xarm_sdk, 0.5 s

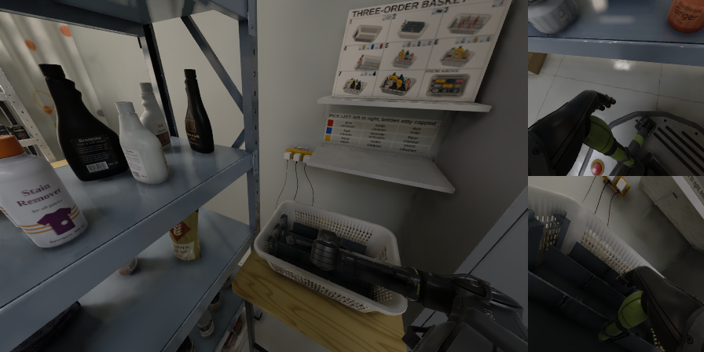R 393 -456 797, 13 -23 -96, 55 -79 27, 96, tips 15 -10 124, 21 100 126, 4 103 125, -13 104 121, -28 103 103. L 86 229 400, 13 -50 -86, -32 -84 44, 96, tips 15 12 123, 21 -106 124, 4 -106 125, -13 -107 122, -28 -104 102. Base. Head -29 29. Camera 98 -45 1364, 77 -42 -48, -48 -88 0
right.set_servo_cartesian([392.8, -455.7, 797.1, 164.4, 1.3, 34.3])
right.set_gripper_position(850)
right.move_thumb(15.4, -10.1, 123.7)
right.move_index(20.9, 99.6, 126.1)
right.move_middle(4.2, 103.4, 125.5)
right.move_ring(-12.6, 103.9, 121.3)
right.move_little(-28.4, 102.6, 103.3)
left.set_servo_cartesian([86.4, 229.3, 400.0, 152.9, -15.5, -13.4])
left.set_gripper_position(850)
left.move_thumb(15.0, 12.0, 123.1)
left.move_index(21.1, -105.7, 124.2)
left.move_middle(4.0, -106.2, 125.3)
left.move_ring(-12.5, -106.9, 121.5)
left.move_little(-28.1, -104.4, 102.2)
base.move(0.0, 0.0, 0.0)
head.move(-28.6, 28.5)

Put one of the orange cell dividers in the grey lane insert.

right.set_servo_cartesian([392.4, -436.1, 890.6, 165.2, 1.5, 36.9])
right.move_thumb(15.3, -9.8, 124.0)
right.move_index(21.1, 103.7, 124.8)
right.move_middle(4.2, 103.8, 125.6)
right.move_ring(-12.5, 104.0, 121.3)
right.move_little(-27.7, 103.3, 102.9)
left.set_servo_cartesian([86.3, 229.4, 400.0, 152.9, -15.5, -13.4])
base.move(0.1, 0.1, 0.0)
